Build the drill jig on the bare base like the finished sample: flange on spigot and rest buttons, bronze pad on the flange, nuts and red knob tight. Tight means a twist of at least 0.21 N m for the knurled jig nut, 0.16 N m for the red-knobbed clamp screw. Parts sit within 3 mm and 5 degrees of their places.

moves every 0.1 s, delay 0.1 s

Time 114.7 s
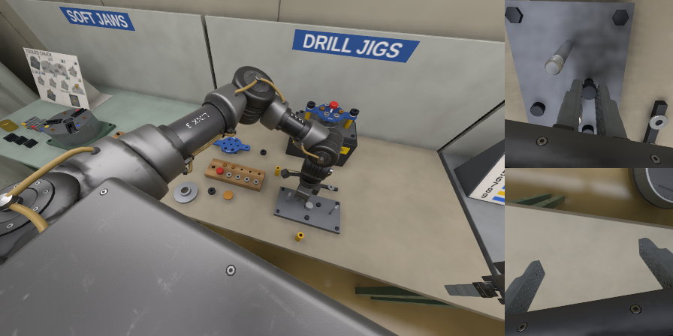C554 R634626250500600500400500493110e655541197 L548657325500600500549500587017e498558343 E527554

L500505500
L500505500
L499505500
L499505500
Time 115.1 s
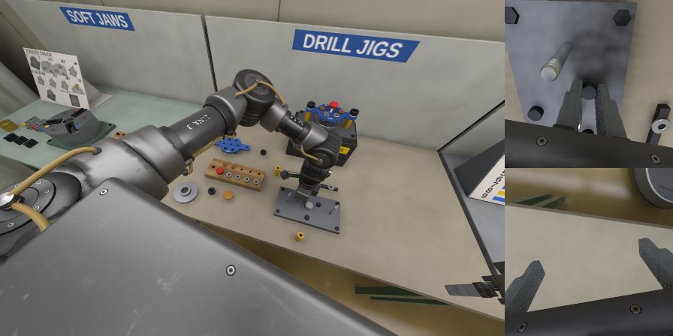C554 R634626250500600500400500493110e655541197 L548659325500600500549500587017e499559343 E527554

L499505500
L500504500
hold
hold
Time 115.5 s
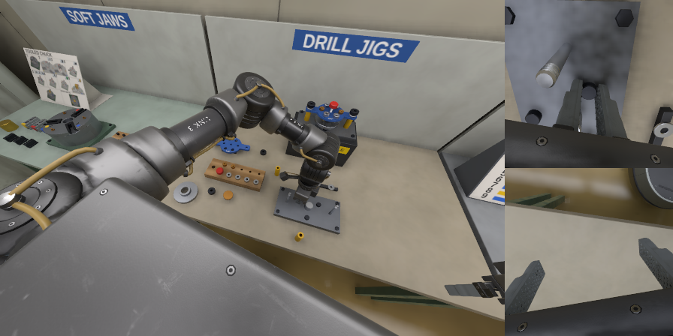C554 R634626250500600500400500493110e654541197 L548661325500600500549500587017e499561342 E527554

L499501500500500500510
hold
hold
L500500500
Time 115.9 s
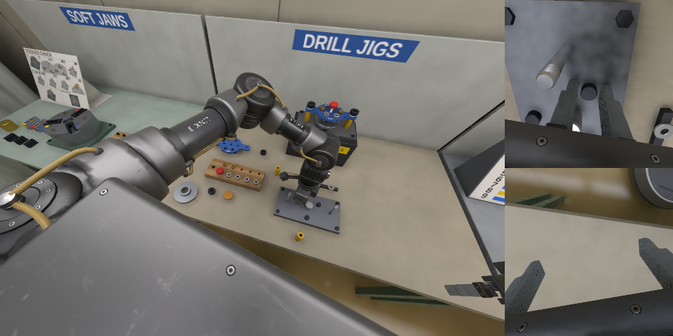C554 R634627250500600500400500493110e654541197 L548661325500600500549500587027e499561342 E527554

L500499500
L500493500
L500484500
L499469500
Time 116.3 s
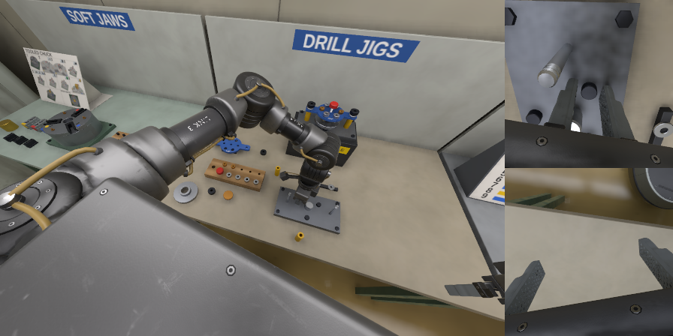C554 R634626250500600500400500493110e654541197 L548660325500600500549500587027e499560342 E527554

L496457500
L485450502501501500500e484461511
L471453503500503500500e472461516
L455467504500505500500
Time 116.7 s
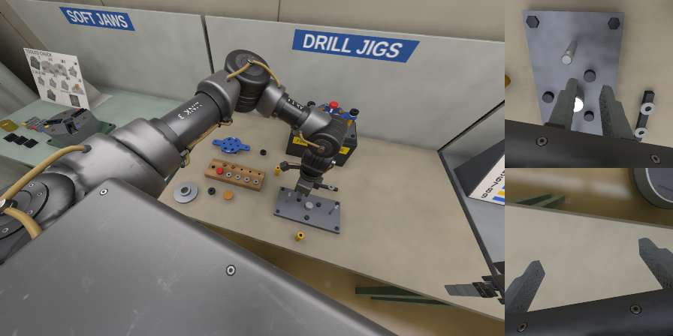C554 R634627250500600500400500493110e654541197 L545644325500600501549499587027e495550345 E527554

L444483505499506501535
L437496506500506501500
L436502507500506501500
L437505506500506500500e446500517
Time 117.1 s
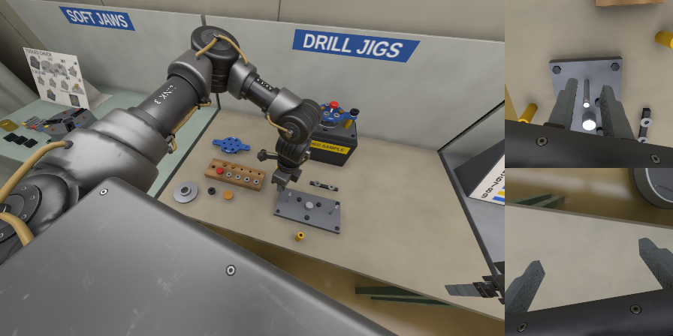C554 R634626250500600500400500493110e655541197 L524637327500600501556499583035e479542353 E527554

L437505505499506500500e445501513
L437505505499506500500e443502510
L437505505499506501500e440503508
L437505506500506501500e440502504
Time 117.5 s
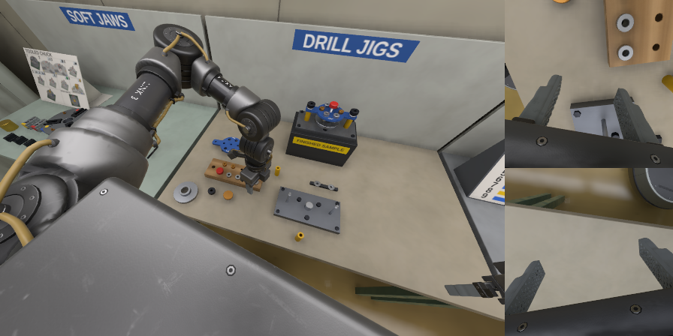C554 R634626250500600500400500493110e655541197 L501639329501600500562499578062e458543358 E527554

L437505506500507501500
L438505505500506500500
L438505506500506500500
L437505506500506500500
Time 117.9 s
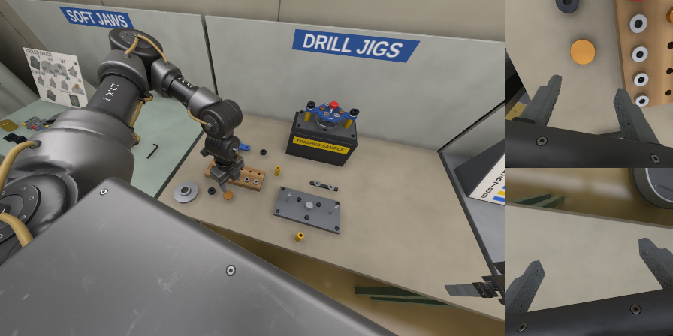C554 R634626250500600500400500493110e654541197 L477641331501600500569500573062e433544359 E527554

L437505506500507501500
L437505505500506501500
L438505506501506501500e425506463
L438504506501506500500e428505456
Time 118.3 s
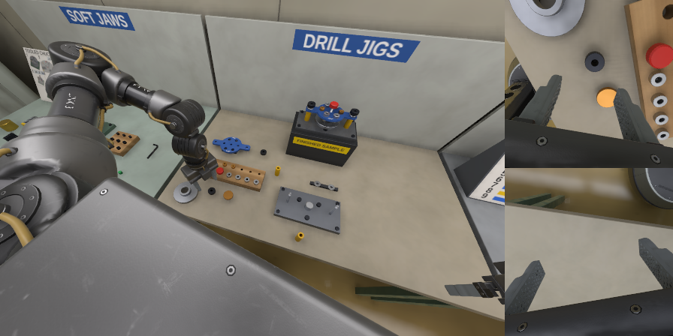C554 R634626250500600500400500493110e655541196 L453643333500600500574500567062e405548351 E527554

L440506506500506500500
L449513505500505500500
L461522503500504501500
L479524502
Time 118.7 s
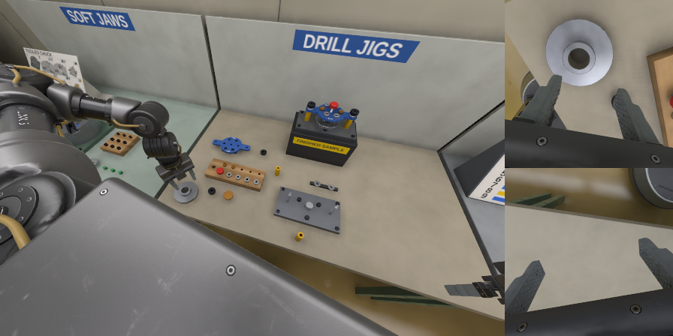C554 R634626250500600500400500493110e655541197 L432647336501600500579499561062e379551333 E527554

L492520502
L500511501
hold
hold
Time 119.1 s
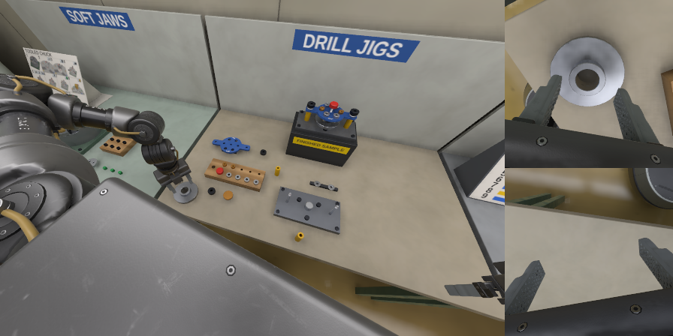C554 R634627250500600500400500493110e654541196 L428653336500600500580500560062e376554330 E527554

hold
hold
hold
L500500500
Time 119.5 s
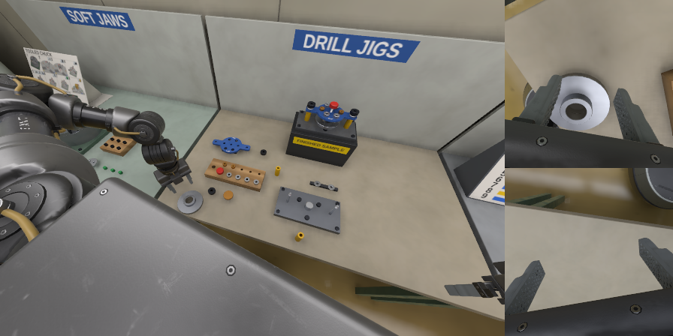C554 R634626250500600500400500493110e655541197 L428653336500600500580500560062e376554330 E527554

L500500499
L502498496
L504496492
L509492485
L513489478500500499500
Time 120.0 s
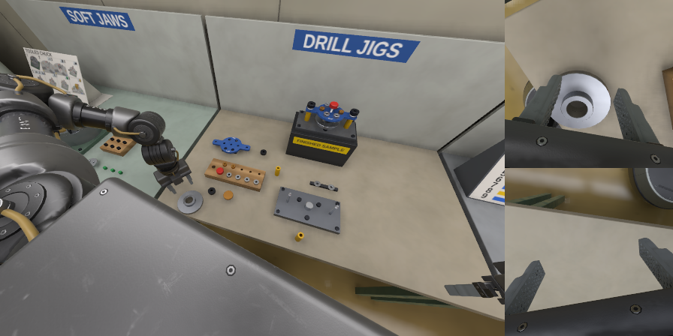C554 R634626250500600500400500493110e655541197 L429653334500600500580500560062e377554330 E527554

L515489474
L515493475
L510500483
L505506492
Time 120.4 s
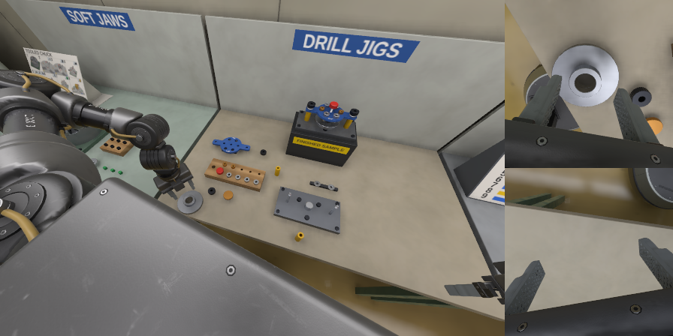C554 R634626250500600500400500493110e655541197 L434649326501600501580499560062e380554334 E527554

L501506498
hold
hold
hold
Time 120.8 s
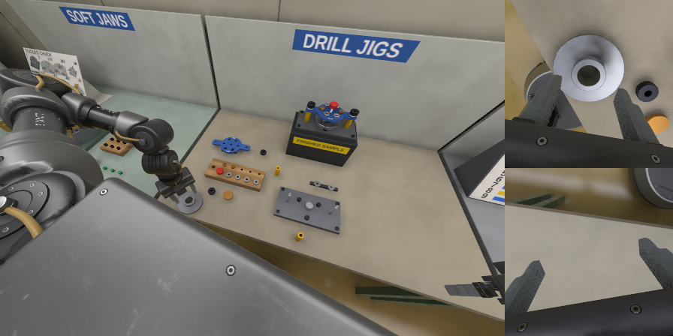C554 R634626250500600500400500493110e655541197 L435651323500600500580500560062e382555336 E527554

hold
R500497500 L500497500
R500490500e500491500 L500490500e499493499
R500481500e500481500 L500481500e499484499
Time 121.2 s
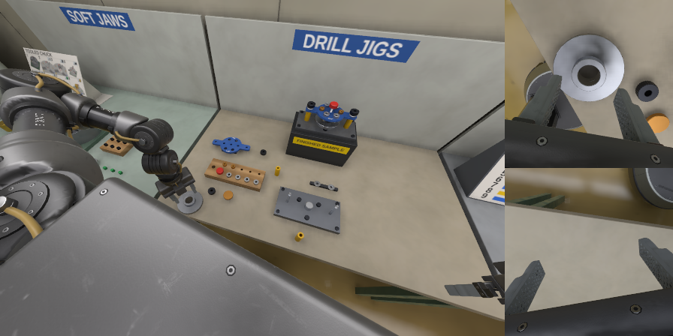C554 R634626250500600500400500493110e655541197 L435651324500600500580499560062e382555336 E527554

R500474500e500474500 L500474500e500476500
R500474499e500476500 L500474500e500475500
R500478500e500478500 L500477500e500477500
R500486500e500483501 L500485500e500483500
